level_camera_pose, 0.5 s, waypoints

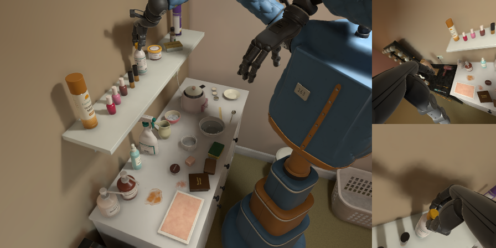R -202 486 1008, -24 97 -11, -41 1 91, 24, tips 17 26 124, 25 66 125, 6 67 124, -14 63 121. L 211 365 619, 0 100 0, 89 0 46, 96, tips 17 13 122, 29 -106 124, 6 -107 125, -18 -107 121. Camera 1085, 0 69 73, 100 0 0
R449621502476597489459501591024t500500500i500500500m500500500r500500500 L553591405500600500589500546096t500500500i500500500m500500500r500500500

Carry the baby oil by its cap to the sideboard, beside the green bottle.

R449622502476597489459501591007t501515496i499490497m500496499r500496500
